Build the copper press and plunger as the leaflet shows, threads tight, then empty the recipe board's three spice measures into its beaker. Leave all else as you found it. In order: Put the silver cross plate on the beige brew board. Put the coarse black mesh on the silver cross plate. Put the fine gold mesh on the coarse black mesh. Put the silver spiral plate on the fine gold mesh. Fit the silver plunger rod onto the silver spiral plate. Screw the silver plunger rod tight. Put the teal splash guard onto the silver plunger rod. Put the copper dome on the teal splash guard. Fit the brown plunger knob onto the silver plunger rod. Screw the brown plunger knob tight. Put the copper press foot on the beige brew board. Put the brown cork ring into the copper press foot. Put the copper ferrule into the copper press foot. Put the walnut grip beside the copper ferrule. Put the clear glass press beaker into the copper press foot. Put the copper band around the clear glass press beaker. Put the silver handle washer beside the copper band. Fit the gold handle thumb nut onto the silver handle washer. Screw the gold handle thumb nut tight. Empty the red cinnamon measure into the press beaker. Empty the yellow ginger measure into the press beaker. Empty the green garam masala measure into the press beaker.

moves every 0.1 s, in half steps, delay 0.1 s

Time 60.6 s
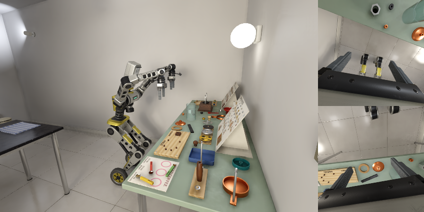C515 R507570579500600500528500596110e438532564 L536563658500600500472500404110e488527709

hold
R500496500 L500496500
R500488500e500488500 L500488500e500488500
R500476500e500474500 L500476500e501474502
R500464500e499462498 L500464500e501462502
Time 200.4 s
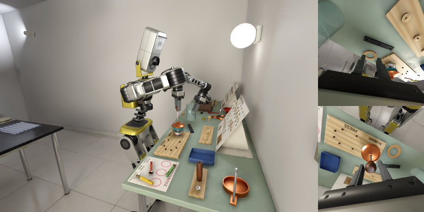C515 R532576511500600500459500591039e523517439 L569595554455589494513500401032e561532620

hold
hold
hold
hold
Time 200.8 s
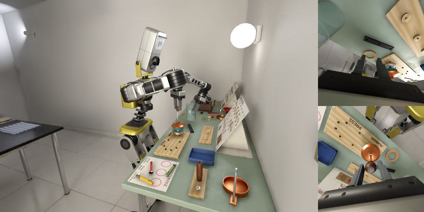C515 R532576511500600500455500589039e523517439 L569595554455589494513500401032e561532620

hold
R500500500500508500500
R500500500500548500500
R500500500500592500500e493476503
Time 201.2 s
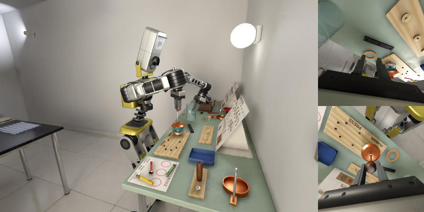C515 R532576511500600500460500592028e523516439 L569595554455589494513500401032e561532620

R500500500500614500500
R500500500500618500500
R500500500500620500500e491472506
R500500500500620500500
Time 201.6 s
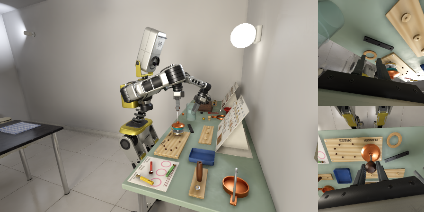C515 R532576511500600500551500586028e521510440 L569595554455589494513500401032e561532620

R500500500500618500500e488466507
R500500500500618500500
R500500500502618499500
R500500500502618499500e483464511
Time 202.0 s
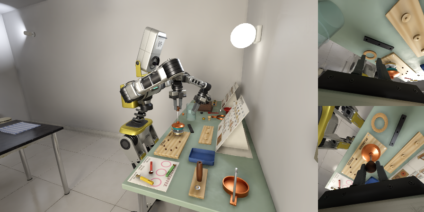C515 R532576511500600500596500527028e518504442 L569595554455589494513500401032e561532620

R500500500500618500500
R500500500500618500500
R500500500500618500500e479460519
R500500500500618500500
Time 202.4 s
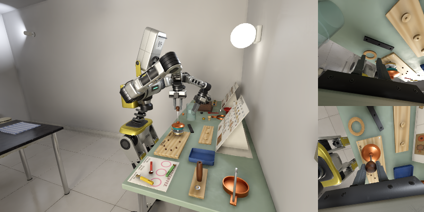C515 R532577510500600500582500443028e514495446 L569595554455589494513500401032e561532620

R500500500500618500500
R500500500500618500500
R500500500500618500500
R500500500500618500500e472456537
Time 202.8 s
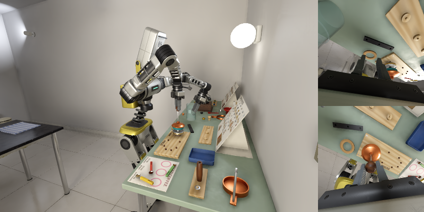C515 R532577510500600500509500400028e510487451 L569595554455589494513500401032e561532620

R500500500500618500500
R500500500500620500500
R500500500500618500500
R500500500500618500500
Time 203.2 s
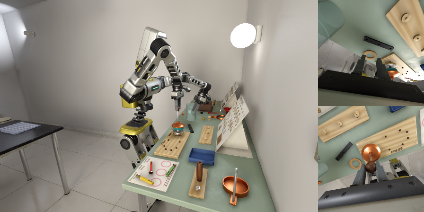C515 R532577510500600500429500429028e503479460 L569595554455589494513500401032e561532620

R500500500500618500500
R500500500498618501500
R500500500498618501500
R500500500500610500500
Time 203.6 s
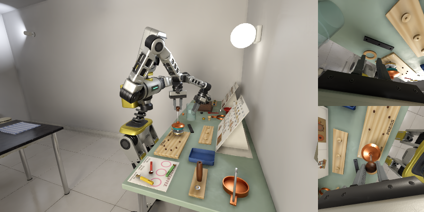C515 R532577511500600500400500509028e496473472 L569595554455589494513500401032e561532620

R500500500499568498500
R500500500500524500500
R500500500500504500500
hold
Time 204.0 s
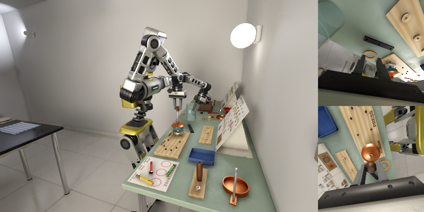C515 R532577511500600500413500549028e493472476 L569595554455589494513500401032e561532620

hold
R500500500500498500511
hold
R500500500500492500500
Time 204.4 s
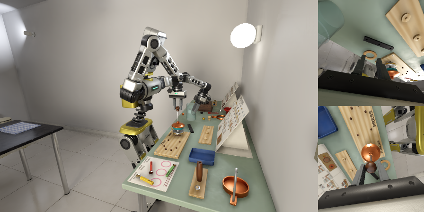C515 R532577511500600500413500549039e493472476 L569595554455589494513500401032e561532620

R500500500500452500500
R500500500500408500500
R499500498500386500500
R500500500500384500500
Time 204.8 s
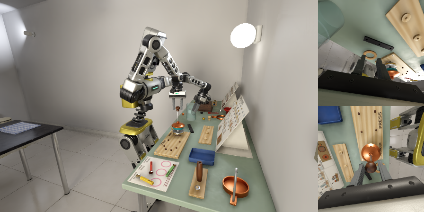C515 R532577511500600500400500505039e498474469 L569595554455589494513500401032e561532620

R500500500500384500500
R500500500500382500500
R500500500500382500500
R500500500500384500500
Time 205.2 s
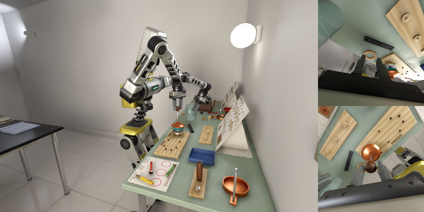C515 R532577510500600500432500427039e505481458 L569595554455589494513500401032e561532620

R500500500500384500500
R500500500500382500500
R501500502500382500500
R501500502500384500500
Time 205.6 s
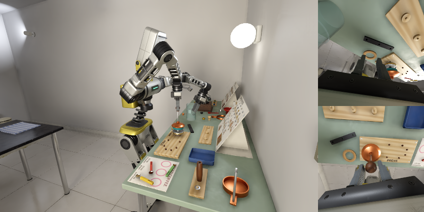C515 R532577510500600500512500401039e511490449 L569595554455589494513500401032e561532620

R502500499500384500500
R500500500500382500500e519536477
R500502500500382500500
R500500500500382500500
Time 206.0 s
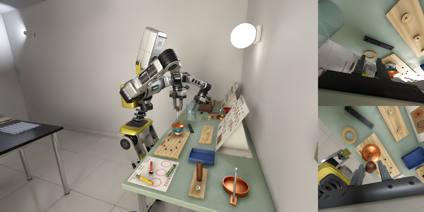C515 R532576511500600500583500445039e516498444 L569595554455589494513500401032e561532620

R500500500501382502500e515536483
R500500500500384500500
R498500501500384500500
R498500501500382500500
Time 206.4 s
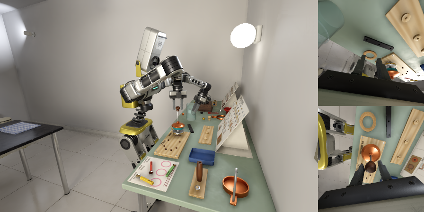C515 R532576511500600500593500538039e519506441 L569595554455589494513500401032e561532620

R500502500500382500500e511528496
R500502500500382500500
R500500500500382500500
R500500500500382500500
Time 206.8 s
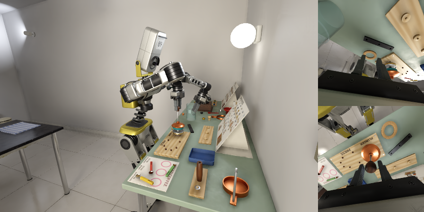C515 R532577511500600500540500592039e522513440 L569595554455589494513500401032e561532620

R500500500500382500500e508524499
R500500500498390501500
R500500500498432501500
R500500500500474500461
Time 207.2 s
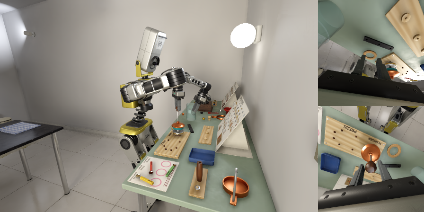C515 R532577511500600499462500592039e523517439 L569595554455589494513500401032e561532620

hold
hold
hold
R500500500500510500500
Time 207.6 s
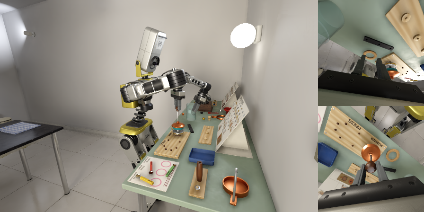C515 R532577511500600500457500590029e523517439 L569595554455589494513500401032e561532620

R500500500500550500500
R500500500500592500500
R500500500500614500500e491470504
R500500500500618500500
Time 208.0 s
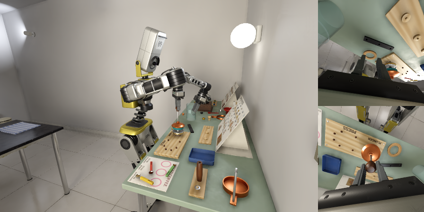C515 R532577511500600500502500600029e522514440 L569595554455589494513500401032e561532620

R500500500500618500500
R500500500500618500500e490470506
R500500500500618500500
R500500500500618500500
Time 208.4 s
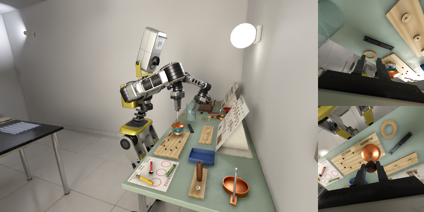C515 R532577511500600500578500563029e520507441 L569595554455589494513500401032e561532620

R500500500500618500500e485464510
R500500500500618500500
R500500500500618500500
R500500500500618500500
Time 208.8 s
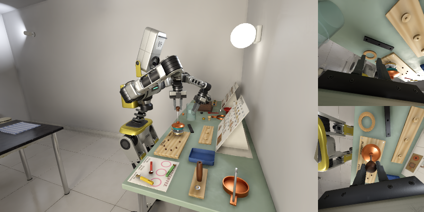C515 R532577510500600500595500470029e517500443 L569595554455589494513500401032e561532620

R500500500500618500500e481460518
R500500500500620500500
R500500500500620500500
R500500500500618500500
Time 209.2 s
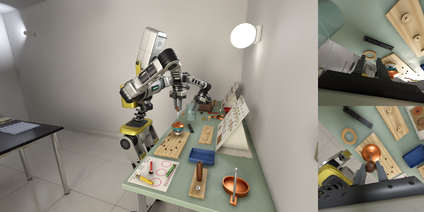C515 R532577510500600500538500407029e513492448 L569595554455589494513500401032e561532620

R500500500500618500500e473456534
R500500500500618500500
R500500500500618500500
R500500500500618500500
